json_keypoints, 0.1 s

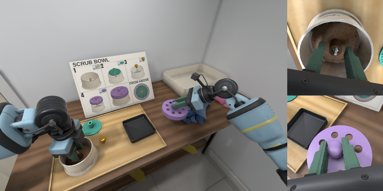R 625 -182 929, 36 70 -62, 89 -45 1, 24. L 461 222 859, 0 0 -100, 100 0 0, 34. Base. Camera 209 -6 1302, 80 -6 -60, -7 -100 0
{"right": {"points": [582.0, -265.3, 1003.3, 605.5, -171.7, 928.7, 644.9, -191.8, 929.0]}, "left": {"points": [460.8, 221.2, 979.4, 487.7, 221.7, 859.3, 433.5, 221.8, 859.4]}, "base": [0.0, 0.0, 0.000]}

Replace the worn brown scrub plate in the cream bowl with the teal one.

{"right": {"points": [581.9, -265.4, 1003.4, 615.8, -177.0, 928.9, 634.5, -186.5, 929.1]}, "left": {"points": [460.4, 221.4, 968.4, 487.6, 221.7, 848.4, 433.5, 221.8, 848.4]}, "base": [-0.1, 0.0, 0.000]}
